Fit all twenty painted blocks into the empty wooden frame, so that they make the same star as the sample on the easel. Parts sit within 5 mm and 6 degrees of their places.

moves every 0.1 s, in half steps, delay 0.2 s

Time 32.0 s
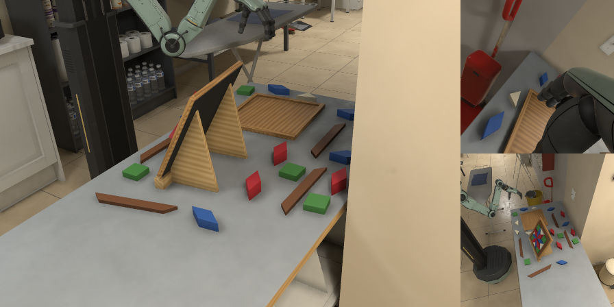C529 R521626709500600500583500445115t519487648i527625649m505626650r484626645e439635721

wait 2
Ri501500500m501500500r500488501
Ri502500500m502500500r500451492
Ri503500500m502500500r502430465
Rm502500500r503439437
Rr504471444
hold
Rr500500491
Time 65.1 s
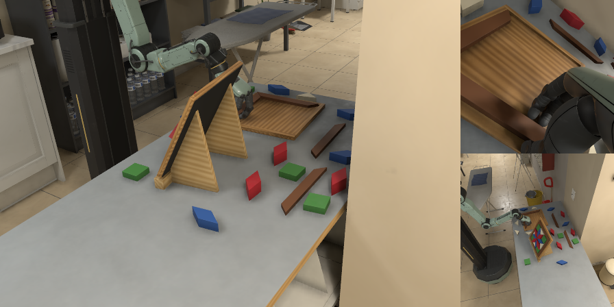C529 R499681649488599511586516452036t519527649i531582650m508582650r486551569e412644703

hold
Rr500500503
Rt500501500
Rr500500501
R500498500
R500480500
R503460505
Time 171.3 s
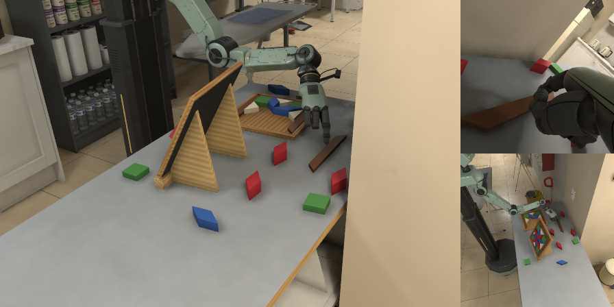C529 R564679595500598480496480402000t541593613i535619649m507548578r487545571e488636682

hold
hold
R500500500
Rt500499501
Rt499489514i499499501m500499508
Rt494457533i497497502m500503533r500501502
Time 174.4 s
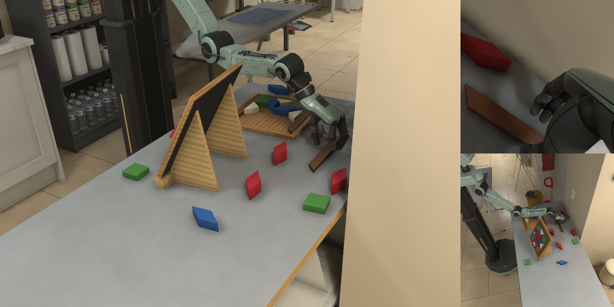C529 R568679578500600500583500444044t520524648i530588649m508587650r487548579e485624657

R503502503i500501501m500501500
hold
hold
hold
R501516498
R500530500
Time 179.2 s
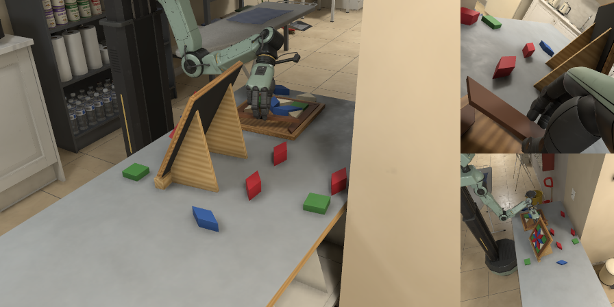C529 R520673623495599485458484411024t519532649i531575650m508575650r486552568e462651700

hold
hold
hold
hold
hold
R498498499
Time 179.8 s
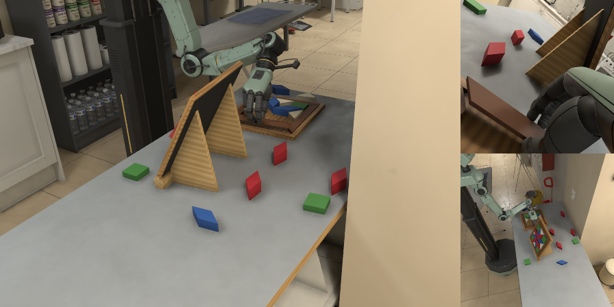C529 R518677625491599486451484414024t519532649i531575650m508575650r486552568e462651701

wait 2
R499502502
R499504502500502503500
R500506500
R500508500
R500512500
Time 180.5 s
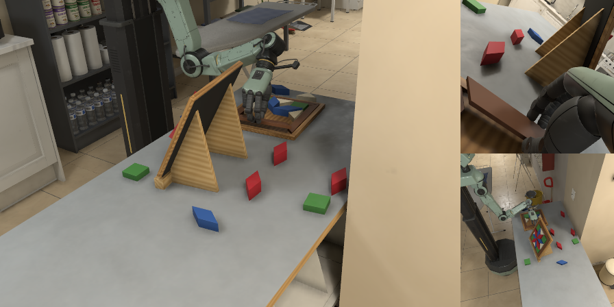C529 R517677626490599486451483415024t519532649i531575650m508575650r486552568e462651701

R500512500
R500508503i498492498m500491497
R502506504
R502506504
R500506503
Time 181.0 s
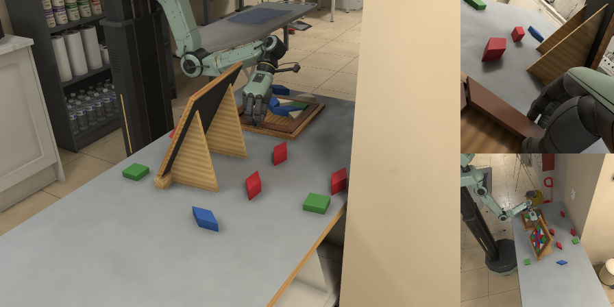C529 R517680626490599486450483415024t519532649i531575650m508575650r486552568e461651701

R500506500
R498502499
hold
hold
hold
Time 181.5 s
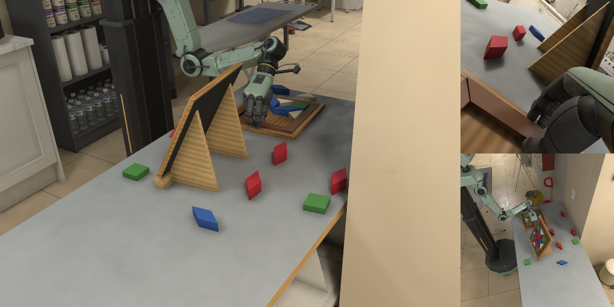C529 R518681626490599486451483415024t519532649i530575650m509575650r486552568e461651701

R499502502497500500500
R499502502494498500500
hold
hold
R498502499
hold
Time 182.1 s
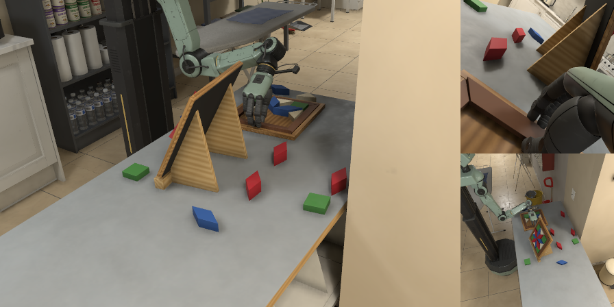C529 R517681626490598484451481415024t520532649i530575650m509575650r486552568e460651702

R500500500
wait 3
Rt502515497i499493498m499492497
Rt501506499i500497499m500497499
Rt500499500i500501500m500501500
hold
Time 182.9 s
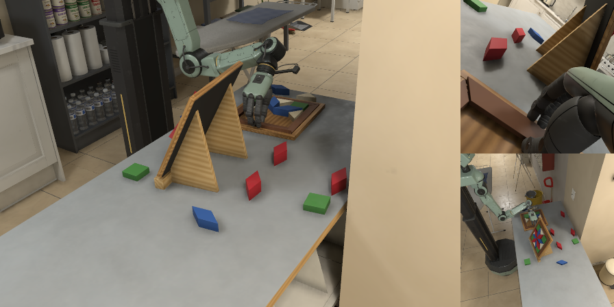C529 R517681626490598484451481415024t520532649i530575650m508575650r486552568e460651702

Rt500499500i500501500m500501500
Rt500499500
Rt500497500i500502500m500502500
Rt500493500i500507500m500507500r500499502
Rt500492500i500508500m500509500r500498506
Ri500505500m500506500r500499506
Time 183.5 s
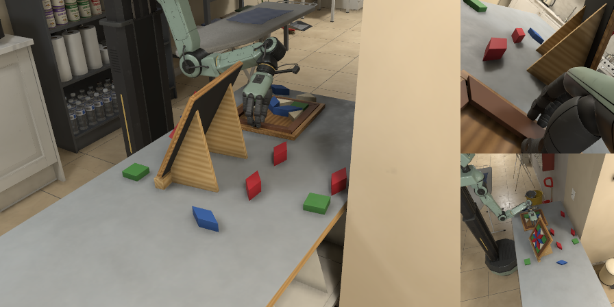C529 R517681626490598484451481415028t520530649i531578650m509578650r486552568e460651702

Rr500499507
Rt499496500r500499506
Rt499496500r500498505
Rr500499503
hold
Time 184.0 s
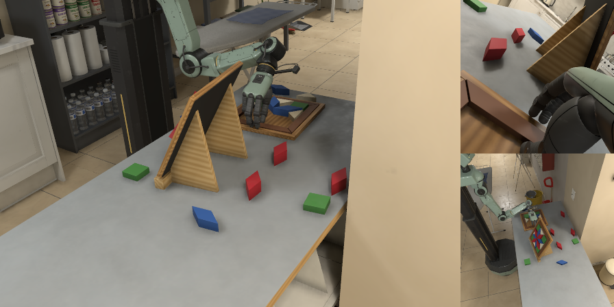C529 R517681626490598484451481415040t520526649i531585650m509585650r486549576e460651702

Rr500500501
hold
R500500500t499495501i500502500m500502500
R502482501t499491500i500506499m500505499
R503460505500498500500t499487500i500509500m500508500
R522450527503484500500t500494500i500508500m500508500
R544454553504468498500t501500500
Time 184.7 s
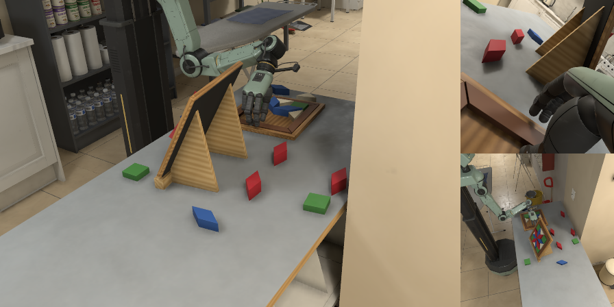C529 R518678626490598484451481415050t519519649i531588650m509588650r486548580e461651702

R563464574505458497500
R571476584508452496500
R575486587508448499500
R577492589508446499500
R577498589511446499500
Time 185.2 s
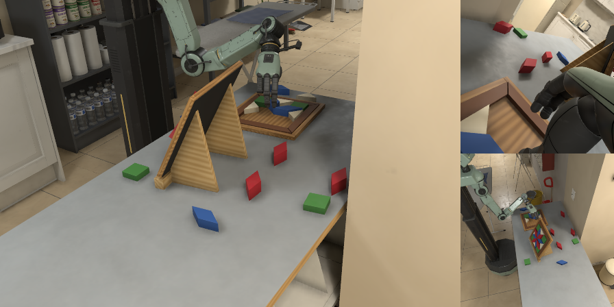C529 R533668644497599487484486402059t519517649i531594650m509595650r486548580e461652706

R577504589511448499500
R578508587510448501500
R578512587510448501500
R574518583510450501500
R569526577507454501500
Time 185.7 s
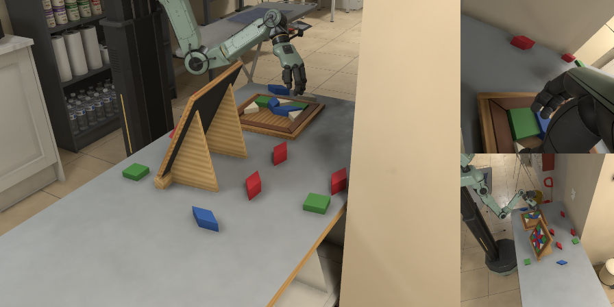C529 R555668669500600494534494406059t519517649i531594650m509595650r486548580e463651709

R553534558506464500500
R534538540506476500500
R517528520504488498500
hold
hold
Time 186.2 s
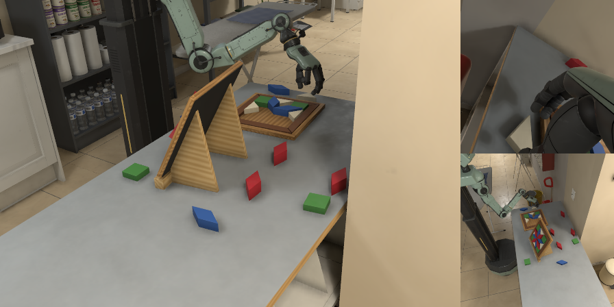C529 R569677685499600499563500422059t519517649i531594650m509595650r486548580e467650711

R498500499500500500500
hold
R501502498
R501516498
R501532498
R500530500
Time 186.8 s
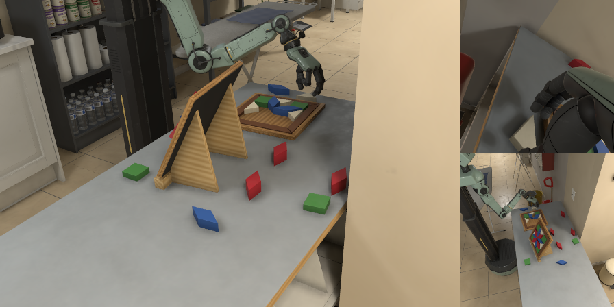C529 R569677685500600500564500423059t519517649i531594650m509595650r486548580e466650711

R500516500
R500506500
hold
hold
Rt500504500i500497500m500497500
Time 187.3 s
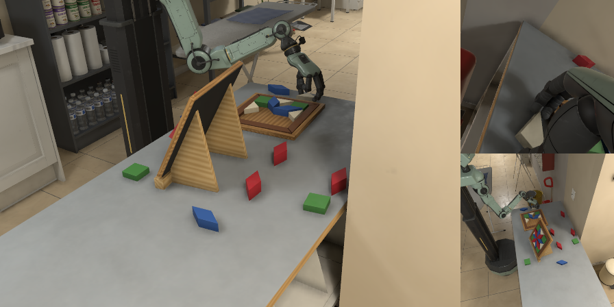C529 R569683685500600500564500423059t519517649i531594650m509595650r486548580e465651711

Rt500508500i500494500m500493500
Rt500510500i500490500m500490500
Rt500501500i500499500m500499500
Rt500504499i500498499m500499499r500500499
Rt501507498i499498499m499498498r500500496
R500490500t501511498i499494499m499494498
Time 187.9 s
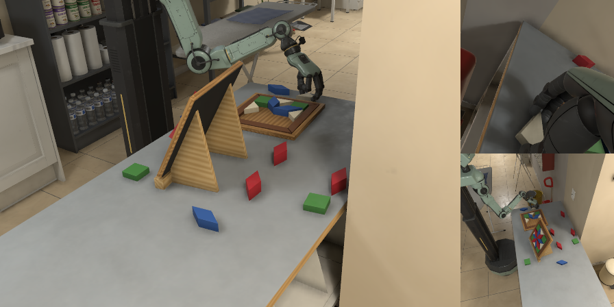C529 R569683685500600500564500423046t519523649i531588650m509589650r486548580e465651711

R500466500m500495499r500500496
R489450488r500500497
R465454457500504500500m501496500r500500497
R442468430502506501500r500501497
R425484415502506501500t500508499m500495499r500501497
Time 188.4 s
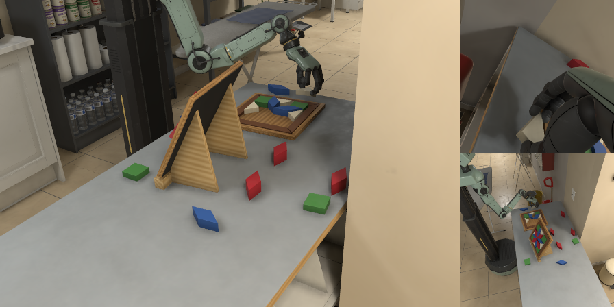C529 R567675683500600500563500423040t520527648i531586649m508587649r486548574e466651711

R420494409500508500500i499496500r500501497
R419498407499508502500
R421498407499508502500i499495499r500501497
R421502407499508502500
R420506409499508502500
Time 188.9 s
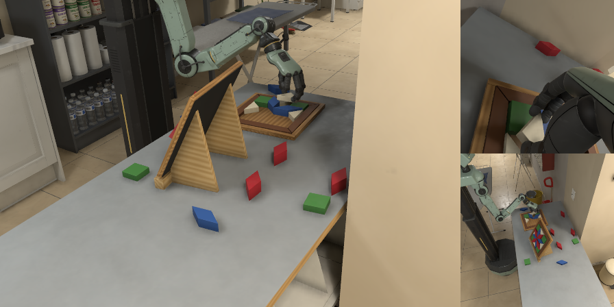C529 R546672659500600501558500419040t520527648i531586650m508587650r486550570e454653708

R425508413497508500500t501509499m500495499r500502499
R434512423497506500500
R448518440499504502500
R467518462499504502500
R486510483
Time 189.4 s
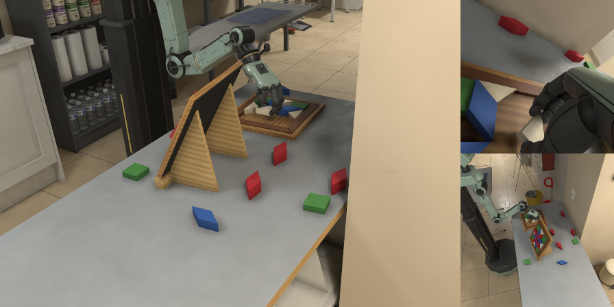C529 R526674636500600501553500415039t520527648i531585649m507586649r486552567e446654708

hold
hold
hold
hold
R500502500497496500500
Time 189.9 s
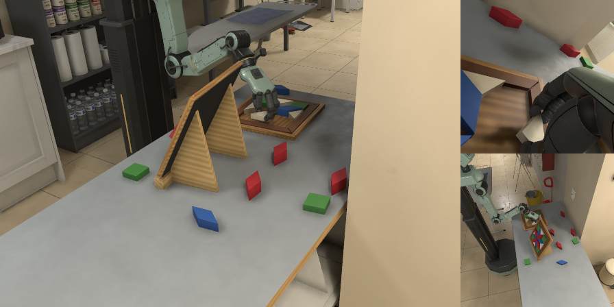C529 R523676632500600500552500414039t520527648i531585649m507586650r486552567e445654708

R500502503494492500500
R500504503497494500500
R499508502
R500510500
R500510500
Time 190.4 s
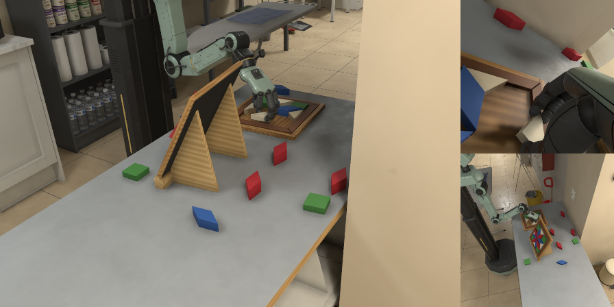C529 R523677633500600498555498417039t520527648i531585649m507586650r486552567e444654709

R498510499
R497508497
hold
hold
hold
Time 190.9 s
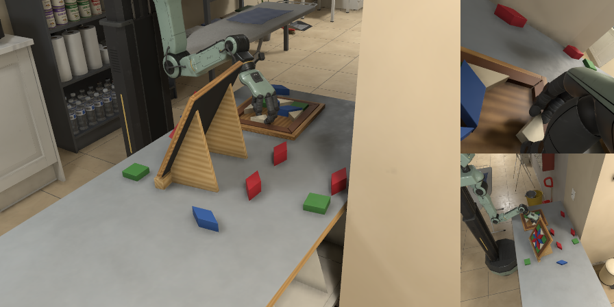C529 R522679632500600498555499417039t520527648i531585649m507586650r486552567e443654710

Rt500508499i499497500m501496499r500499501
Rt500502499i500501500m501500499r500498505
Rt500495500i500505500m501504500r500496509
Rt500493500i500506500m500505500r500498508
Rt500492500i500506500m500505500r500499507
Rt500496500i499504500r500500504
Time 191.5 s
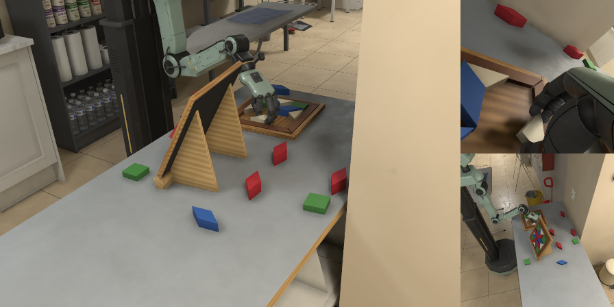C529 R523679632500600498555498417042t520526648i531587650m508588649r486550572e443654710

Ri500501500m500501500
hold
hold
hold
R500490500
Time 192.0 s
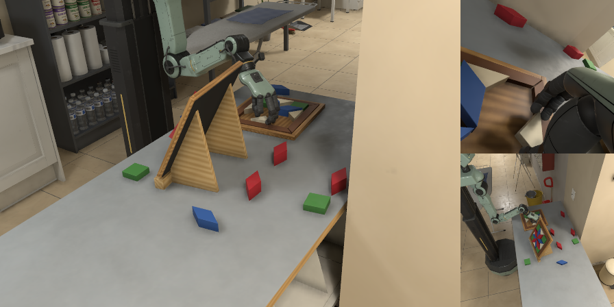C529 R523679632500600498555498417054t519520648i531593650m508593649r486548579e443654710

R500480500
R500478500
R500482497
R500490482
R500498466503500500500
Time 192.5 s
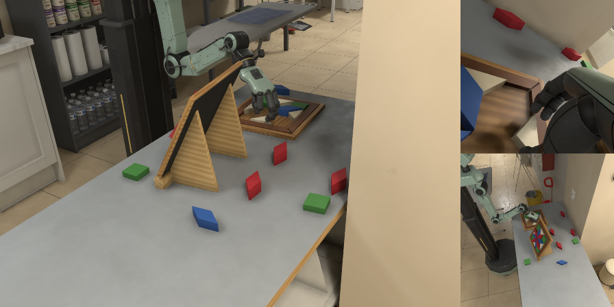C529 R523676632500600498555498417054t519520648i531592650m508592649r486548579e444654709

R502500467
R501500477503500500500
R501504490
R500512497
R499514502
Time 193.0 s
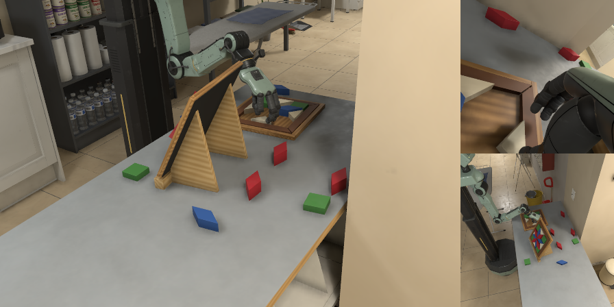C529 R523675626500600500555500417054t519520648i531592650m508592649r486548579e448653704

R499512502
R500508500
hold
R500494500
R500486500
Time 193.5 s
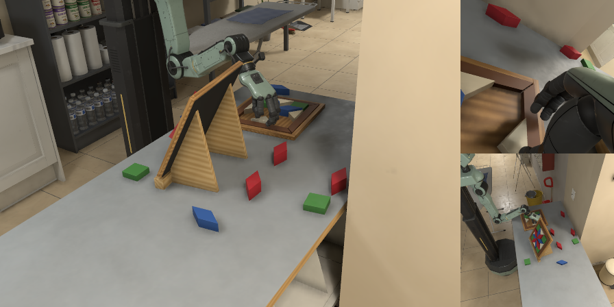C529 R523677625500600500555500417054t519520648i531592650m508592649r486548579e447654705

hold
R500496500
hold
hold
R482482500500502500500t500498500i500502500m500502500
